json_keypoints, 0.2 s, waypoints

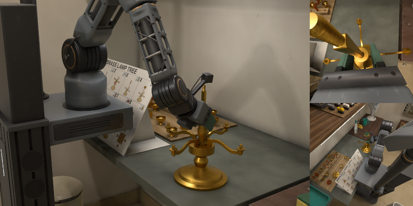R 263 -359 179, 77 19 -61, 25 -97 0, 44. Base. Camera -419 -1150 533, 53 80 -28, 84 -55 1
{"arm": {"points": [171.1, -382.2, 252.6, 255.3, -327.9, 179.0, 271.1, -390.3, 179.3]}, "base": [0.0, 0.0, 0.000]}

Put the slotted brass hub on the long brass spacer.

{"arm": {"points": [171.3, -381.9, 262.9, 255.3, -327.9, 188.9, 271.0, -390.4, 189.2]}, "base": [0.0, 0.0, -0.001]}
